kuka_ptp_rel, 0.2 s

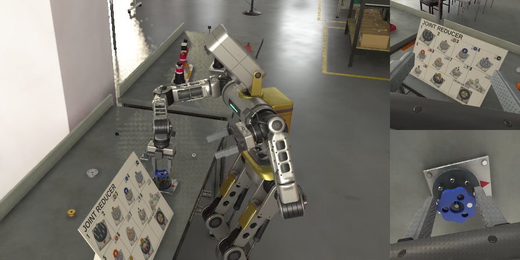R joints 81 14 -86 92 -98 92 -160, 426 -1 897, 0 0 -100, -83 55 0, 55. L joints 17 58 53 143 -101 96 18, 341 358 1211, 95 -11 -29, -14 -98 -10, 110. Torso joints 386. Base. Camera 791 1441 1951, -29 -82 -50, -95 32 2

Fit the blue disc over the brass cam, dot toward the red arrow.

R: PTP_REL {A1 -1.47, A2 -0.05, A3 -1.17, A4 -0.46, A5 -1.47, A6 -1.57, A7 -0.27}
R: GRIP(49.4)
